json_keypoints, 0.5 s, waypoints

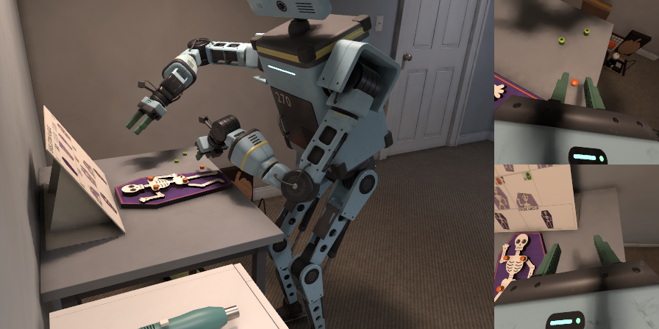R 587 -274 151, 76 15 -64, 20 -98 0, 63. L 370 -154 56, 12 -71 -69, -99 -17 0, 30. Base. Camera 835 1147 598, -41 -83 -39, -90 43 2
{"right": {"points": [495.9, -291.8, 227.0, 578.4, -232.9, 150.4, 594.9, -314.6, 150.8]}, "left": {"points": [355.6, -69.1, 139.3, 345.7, -158.5, 56.0, 394.9, -150.1, 56.1]}, "base": [0.0, 0.0, 0.000]}

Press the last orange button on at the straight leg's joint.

{"right": {"points": [495.9, -291.8, 227.2, 578.4, -232.9, 150.5, 594.9, -314.6, 150.9]}, "left": {"points": [355.7, -80.1, 100.2, 345.9, -169.5, 17.0, 395.1, -161.1, 17.1]}, "base": [0.2, 0.1, 0.000]}
